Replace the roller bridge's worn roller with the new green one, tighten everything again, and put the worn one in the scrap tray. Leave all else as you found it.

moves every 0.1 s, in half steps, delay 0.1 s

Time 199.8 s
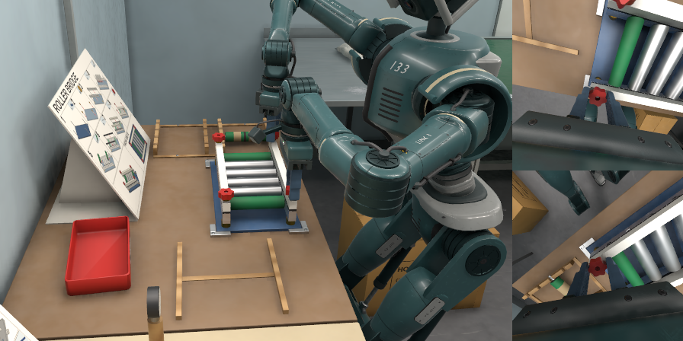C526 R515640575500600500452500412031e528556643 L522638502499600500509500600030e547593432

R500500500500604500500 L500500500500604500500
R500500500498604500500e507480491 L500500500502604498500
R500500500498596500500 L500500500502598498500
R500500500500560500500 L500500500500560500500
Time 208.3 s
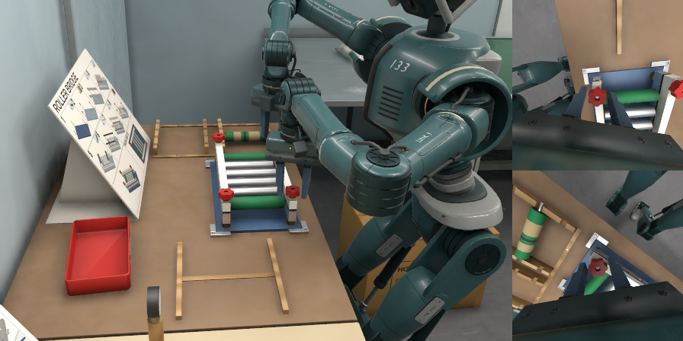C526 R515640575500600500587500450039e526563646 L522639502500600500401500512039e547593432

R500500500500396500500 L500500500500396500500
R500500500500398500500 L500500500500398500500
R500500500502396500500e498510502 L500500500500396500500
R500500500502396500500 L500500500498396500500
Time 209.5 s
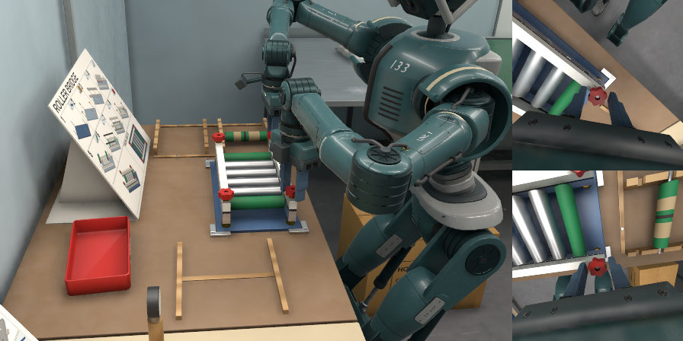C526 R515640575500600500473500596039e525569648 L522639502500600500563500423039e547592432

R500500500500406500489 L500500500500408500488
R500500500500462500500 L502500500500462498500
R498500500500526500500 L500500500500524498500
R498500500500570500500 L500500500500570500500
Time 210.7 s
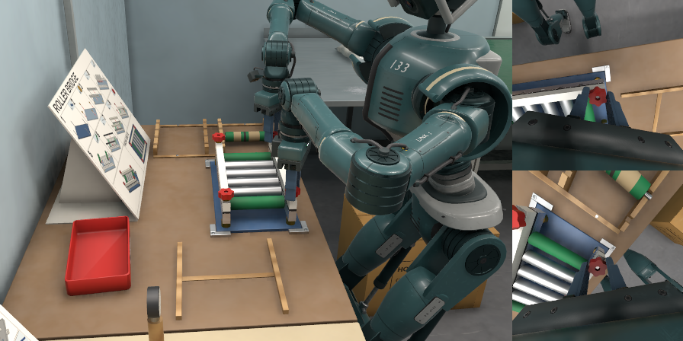C526 R516640575501600500569500573031e525567647 L522639502500600500464500407030e547592432

R498500502500606500500 L500500500500604500500
R498500502500606500500 L500500500500604500500
R498500502500606502500e504486498 L500500498500604500500
R500500502500606502500 L500500498500604500500
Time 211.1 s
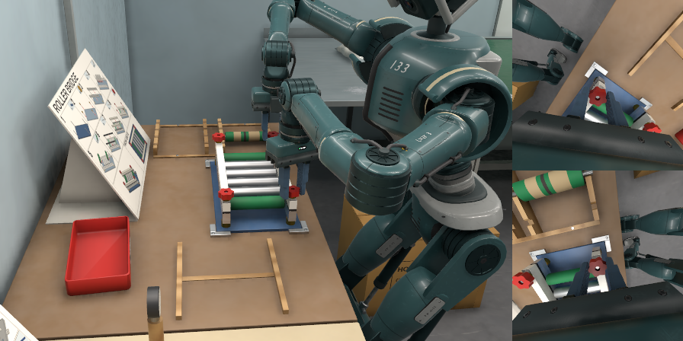C526 R515640575500600500600500502031e526565647 L522639503500600500408500460030e547592432

R500500502500604500500 L500500498500604500500
R500500502500606500500e504484496 L500500500500604500500
R500500502500606500500 L500500500500604500500
R500500502500604500500 L500500500502604500500e504496496
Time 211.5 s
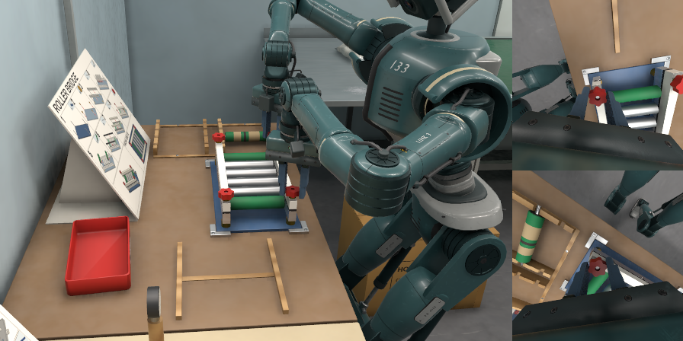C526 R515640575500600500571500430031e526562646 L522639503500600500407500537030e547593432

R500500502500604500500 L500500498502604500500
R500500502500604500500 L500500498500604500500
R500500502500604500500e506484494 L498500500500604500500
R500500502500606500500 L498500500500604500500
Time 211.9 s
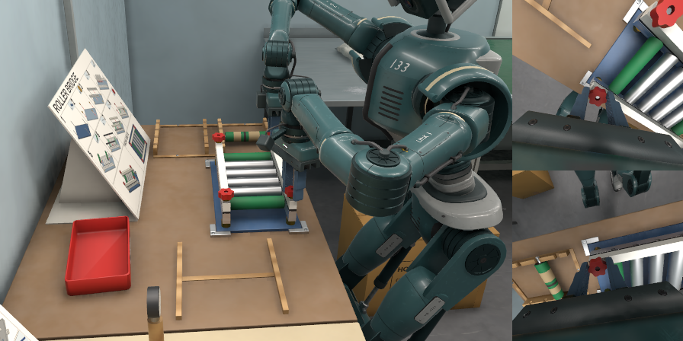C526 R515640575500600500501500400031e527560645 L522639502500600500461500592030e547593432

R500500502500606500500 L498500500500604500500
R500502500498604500500e506482494 L498500500500602500500e502496498
R500502500498602500500 L498500500502602500500
R500502500500602500500 L498500500502604500500
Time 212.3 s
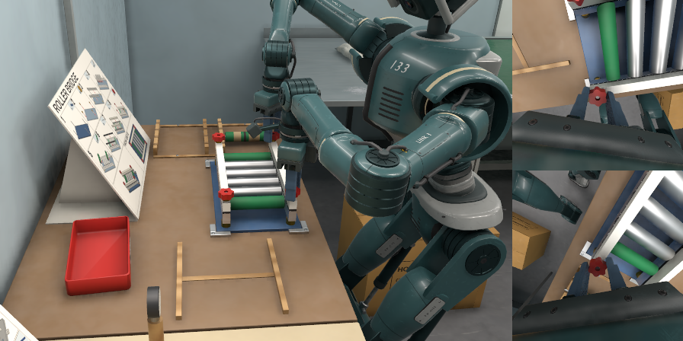C526 R515640575500600500429500430031e528556643 L522639502500600500537500593030e547593432

R500500500500596500500 L498500500502596500500
R500500500500560500500 L500500500500560500500
R500500500500522500500
hold
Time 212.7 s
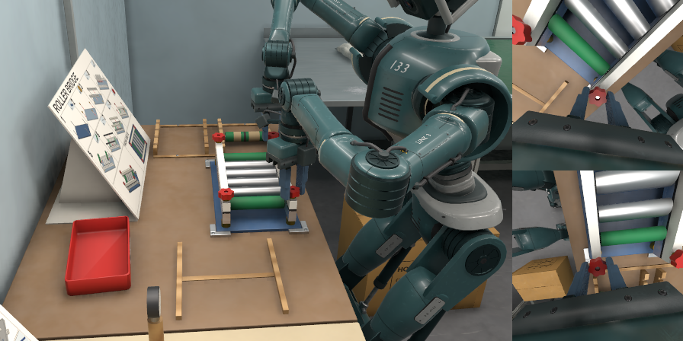C526 R515640575500600500402500478031e528553642 L522639502500600500581500558030e547593432

hold
R500500500500476500510 L498500500500478500510
R500500500500452500508e500504504 L498500500500452500509
R500500500500426500500 L500500500500426500500
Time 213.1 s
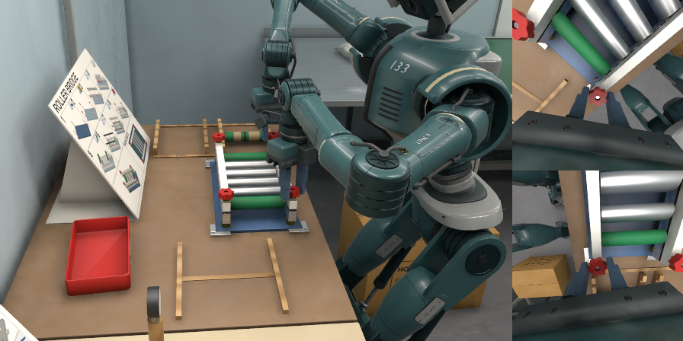C526 R515640575500600500406500467037e528554642 L522639502500600500574500567036e547594432

R500500500500406500500 L500500500500406500500e502496498
R500502500500398500500 L500500500500398500500
R500502500500396500500 L500500500500396500500
R500500500500396500500 L502502500500398500500
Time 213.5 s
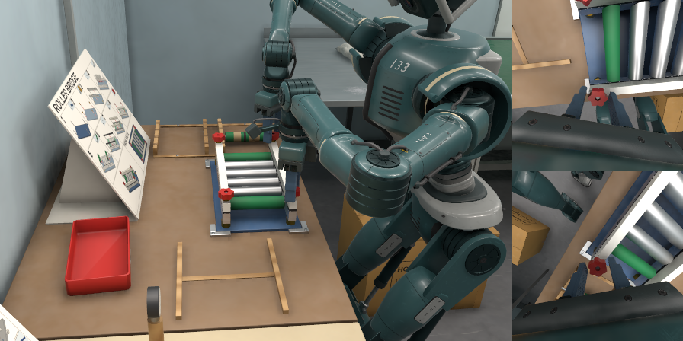C526 R515640575500600500450500414039e527556643 L522639502500600500513500599039e547593432

R500498500500396500500e500510504 L500500500498398500500e500494500
R500500500500396500500 L500500500498396500500
R500500500502396500500 L500500500500394500500
R498500500500396500500 L500500500500396500500
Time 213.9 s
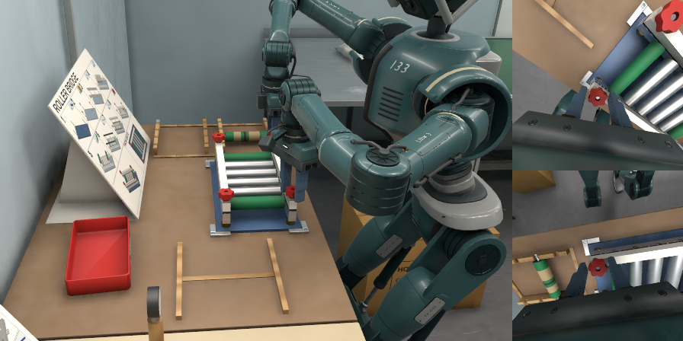C526 R515640575500600500526500403039e527560645 L522639502500600500439500579039e547593432

R500500500500396500500e498510504 L500500500500396500500
R500500500500396500500 L500500500500396500500
R500500500500396500500 L500500500500396500500
R500500500500396500500e498510504 L500500500500398500500e498492500
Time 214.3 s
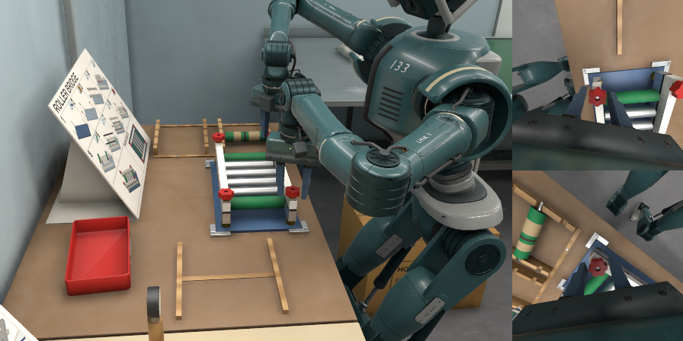C526 R515640575500600500587500451039e526563646 L522639502500600500401500512039e547593432

R500500500500396500500 L500500500500396500500
R500500500500398500500 L500500500500396500500
R500500500500396500500e500508502 L500500500500396500500
R500500500500396500500 L500500500498396500500
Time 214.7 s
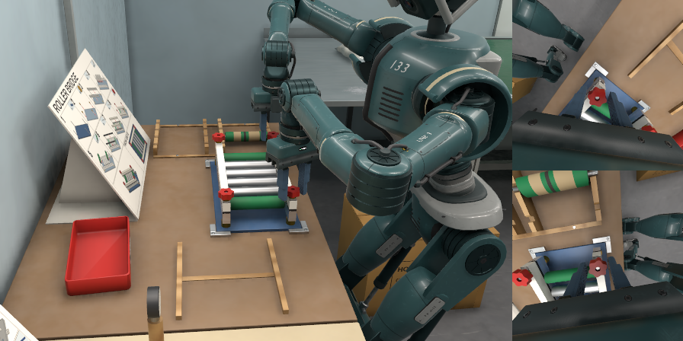C526 R515640575500600500596500527039e526565647 L522639502500600500422500438039e547592432

R500500500500396500500 L500498500498398500500
R500502500500396500500e498508502 L500498502500398500500e500492500
R500500500500396500500 L500500500500396500500
R500500500500396500500 L500500500500396500500
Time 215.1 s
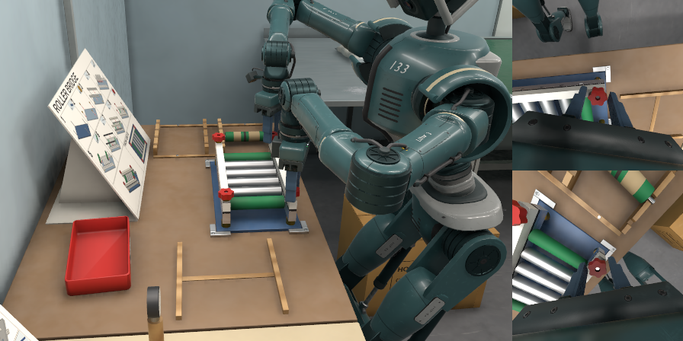C526 R515640575500600500548500588039e526567647 L522639503500600500489500401039e547592432

R500500500500396500500e498508502 L500502500500396500500
R500500500502396502500 L500500500500396500500
R500500500502396502500 L502500500500396498500
R500500500500396500500e500506502 L500500500500396498500
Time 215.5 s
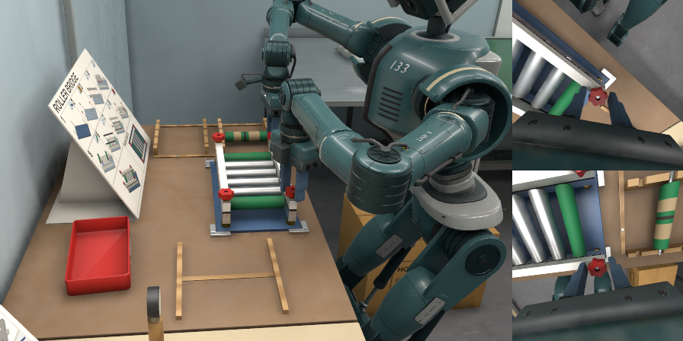C526 R515640575500600500471500596039e525569648 L522639502500600500563500422039e547592432

R500500500500408498485 L500500500498408500485
R500500500500462500500 L500500500498462500500
R500500500500524500500 L500500500500524500500
R500500502500570500500 L500500500502568500500
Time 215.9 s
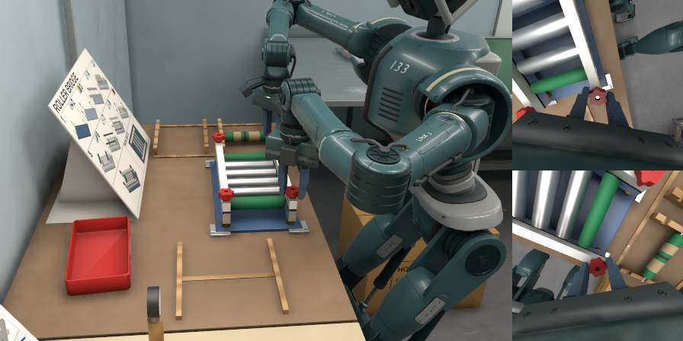C526 R515640575500600500433500574031e525571648 L522639502500600500590500457030e547592432

R500500502500594500500e502488498 L500500500500594500500e500496498
R500500502500602500500 L500500500500602500492
R500500502500604500490 L500500500500602500500
R500500502500604500500e502492496 L500500500500602500500
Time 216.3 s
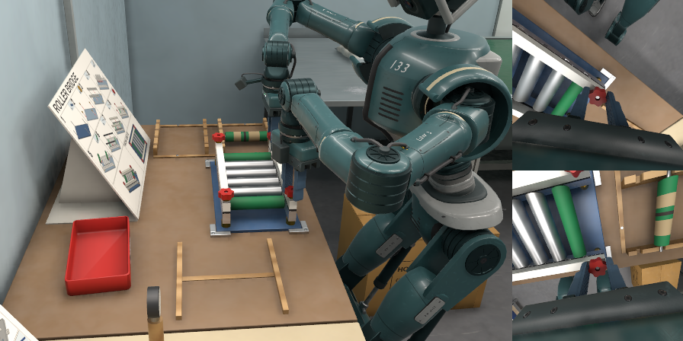C526 R515640575500600500496500600030e525569648 L522639502500600500542500409030e547592432

R500500502500602500500 L500500500502602500500
R500500502500602500500 L500500500502602500500
R500500502500604500500e504486500 L500500500502602500500e504496498
R500500502500604500500 L500500500502602500500
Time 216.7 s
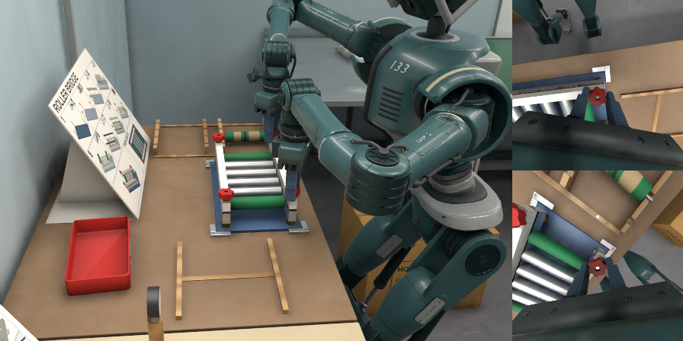C526 R515640575500600500567500575030e525568647 L522639502500600500466500406030e547593432

R500500502498604500500 L500500500502604500500
R500500502498604500500e504490498 L500500500500604500500
R500500502500604500500 L500500500500602500500
R500500502500604500500 L500500500500602500500
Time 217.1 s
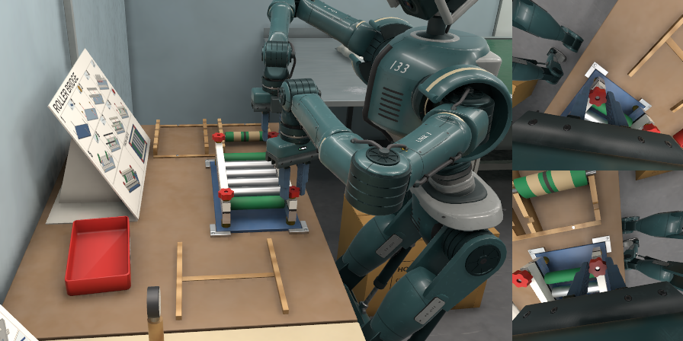C526 R515640575500600500600500506030e526565647 L522639502500600500409500457030e547592432

R500500502500604500500e504486496 L500500500500602500500
R500500502500604500500 L500500500500604500500
R500500502500604500500 L500500500502604500500
R500500502500604500500 L500500500502602500500e502496500
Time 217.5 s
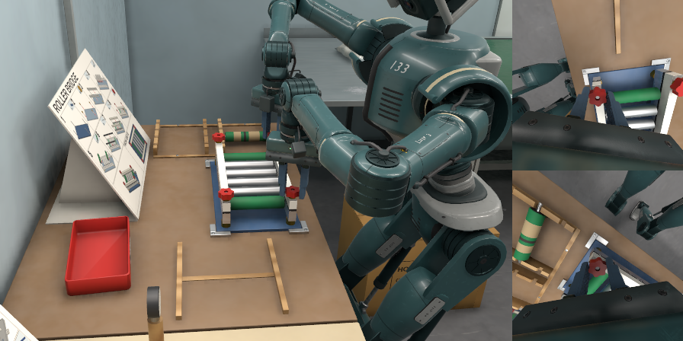C526 R515640575500600500575500433030e526563646 L522639502500600500406500534030e547593432

R500500502500604500500 L500500500500602500500
R500500502500602500500e504484494 L500500500500602500500
R500500502500604500500 L500500500500604500500
R500500502500604500500 L500500500500602500500
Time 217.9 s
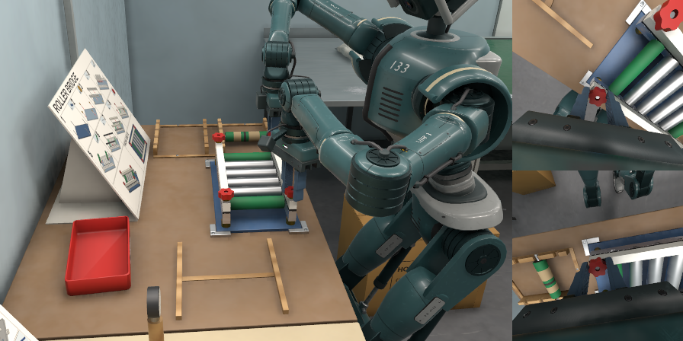C526 R515640575500600500506500400030e527560645 L522639502500600500457500590030e547593432

R500500502500602500500e506482496 L500500500500600500500
R500500502500590500500 L500500500502590500500
R500500502500578500500 L500500500502578500500
R500500500500564500500 L500500500502564500500e504496496
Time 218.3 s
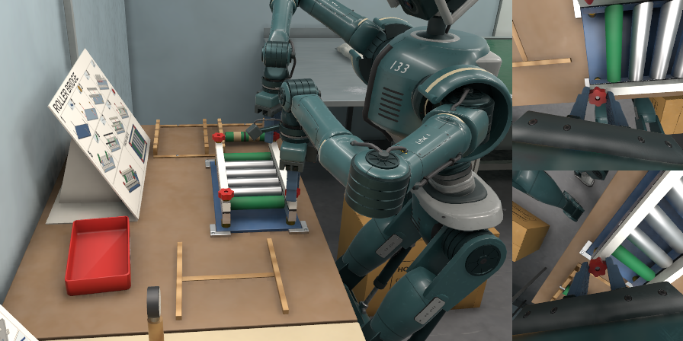C526 R515641575500600500440500420030e527557643 L522639502500600500526500597030e547593432

R500500500500552500500 L500500500500550500500
R500500500500530500500 L500500500500530500500
hold
hold
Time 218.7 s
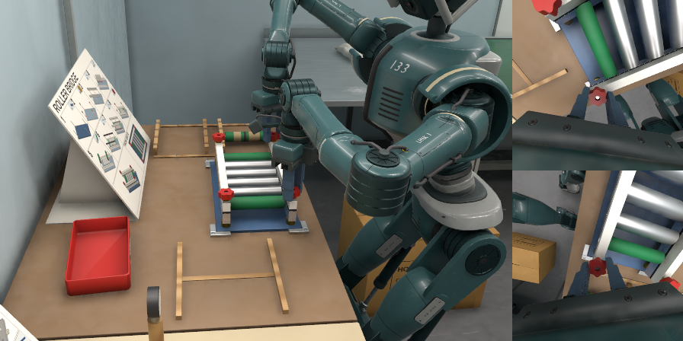C526 R515641575500600500419500441030e528555643 L522639502500600500552500585030e547593432

R500500502500502500513 L500500500500504500512
hold
R500500500
hold
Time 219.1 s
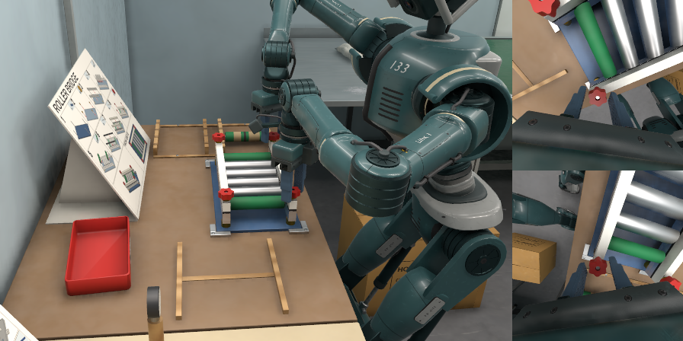C526 R515641575500600500419500442043e528555643 L522639502500600500554500584042e547593432

R500496500 L500496500500500500510
R500480500 L500480500
R496464506500496500500 L500458498500498500500
R484464531500474500500 L505438488500488500500
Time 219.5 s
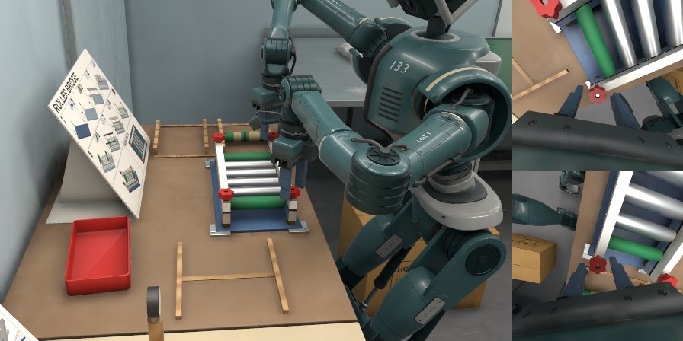C526 R515638576500600500419500442043e528555643 L522636502500600500554500584052e547592432

R472472556500448500500 L514428475500472500500
R463484575500434500500e541528563 L523436458500454500500
R462496583500428500500e542532559 L528450444500442498500
R460508583502426500500 L532458438500436498500
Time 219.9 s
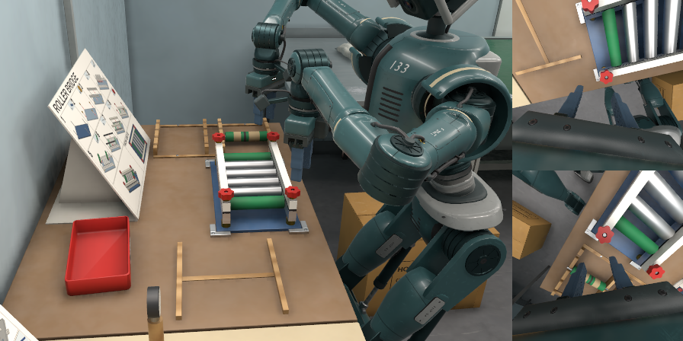C526 R509633589500600500447500415043e535558654 L526622495499600500530500596052e552586428

R462516581502428502500 L532460438500436500500
R467526571500438502500e525548536 L530464444500440500500
R472530554500450500500e516542527 L527468452500448498500
R481526539502464500500e509530515 L519476463498462498500
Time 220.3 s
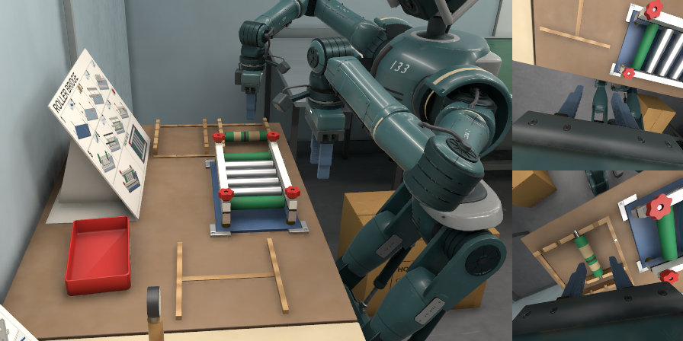C526 R501637605500600499495499400043e543568665 L533613482499600501483499599052e566583420

R486518525500476502500e507514508 L512484473498474500500
R493510513500488500500e504506506 L507492485500486500500
hold
hold
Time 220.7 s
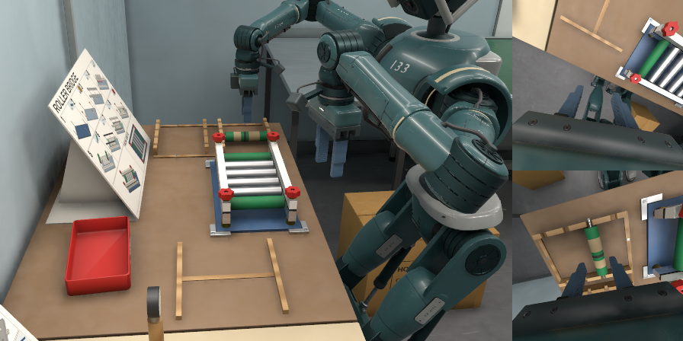C526 R498640609500600500510500401043e544572667 L536610477499600500467499594052e573582417

hold
hold
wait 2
R500520500500500500494
R502538500
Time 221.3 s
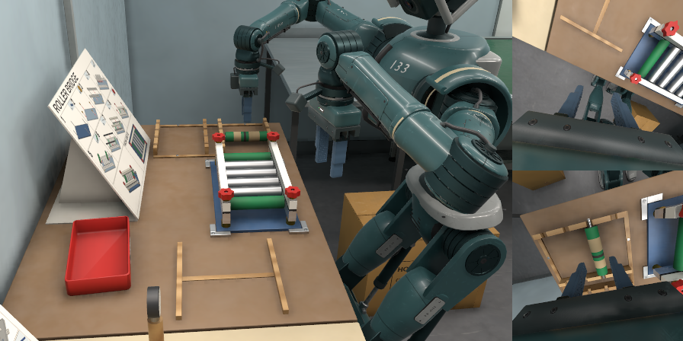C526 R498640609500600500510500400043e544572667 L536610478500600500467500594052e573582417

R502546500
R500544500
R500540500e492524499
R500534500e494524500
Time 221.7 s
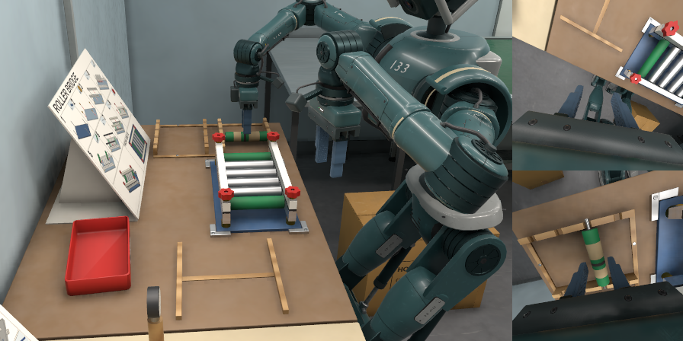C526 R499650609500600500510500401037e543575667 L536610478500600500467500594052e573582417

R500526500
R500518500
R500510500 L500500500
hold
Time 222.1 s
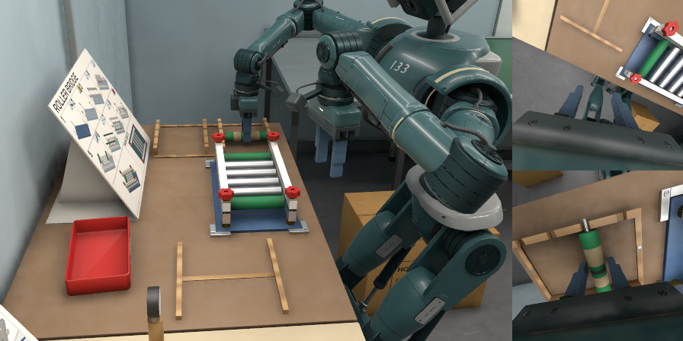C526 R499655609500600500510500400037e542578667 L536610478500600500467500594052e573582417

hold
R500500500500500500485
hold
hold
hold
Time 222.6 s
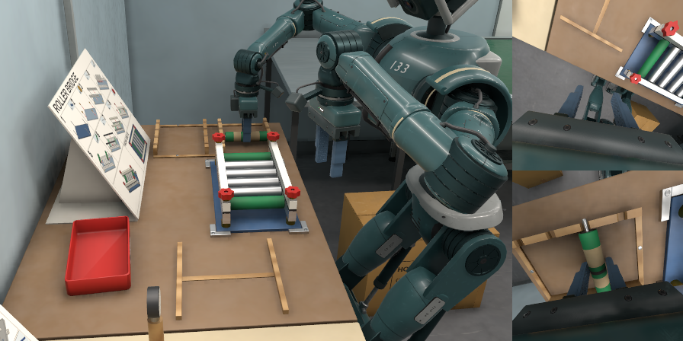C526 R499656609500600500510500400028e541578666 L536610478500600500467500594052e573582417

hold
R500500500500500500493
R500500500500500500504
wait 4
R500482500
R502462500
R502438500
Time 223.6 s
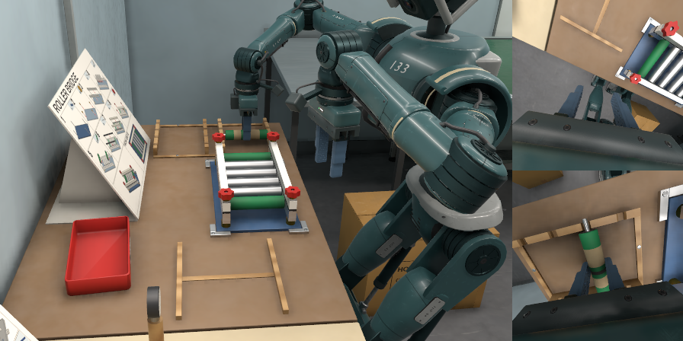C526 R499653609500600500510500400027e542578667 L536610478500600500467500594052e573582417

R500424500
R500418500
R500422498
R500436500e506476498
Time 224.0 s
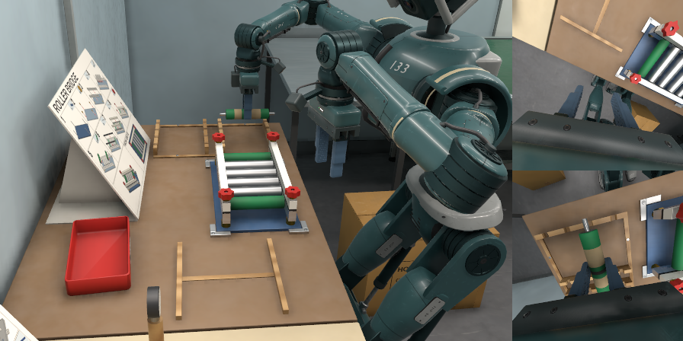C526 R499637609500600500510500400027e545575668 L536610478500600500467500594052e573582417

R500454500
R500476500
hold
R500500500
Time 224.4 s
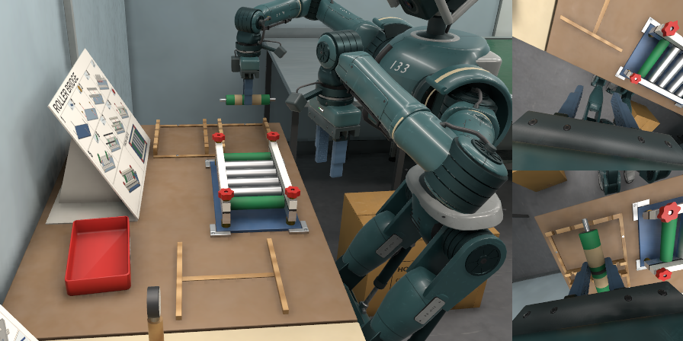C526 R499628609500600500510500400027e546571667 L536610478500600500467500594052e573582417

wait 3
B501501503
B502502514
B505504528
B507507542
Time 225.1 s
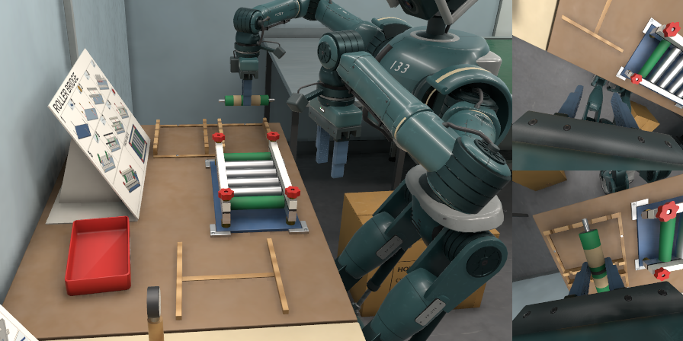C526 R497629607500600500511500401027e543571666 L536610476500600500465500594052e574582416

B509510554
B511511564
B512512569
B512512571
